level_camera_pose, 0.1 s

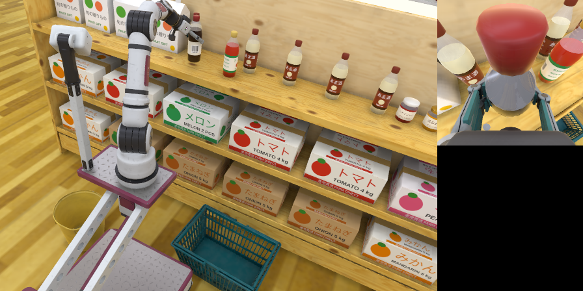R -42 666 1668, 62 64 46, 60 0 -80, 60. Camera 1821, 6 62 78, 100 -10 0
R490667667562564546560500420060

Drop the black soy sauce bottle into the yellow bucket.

R489666666562564547560500420059
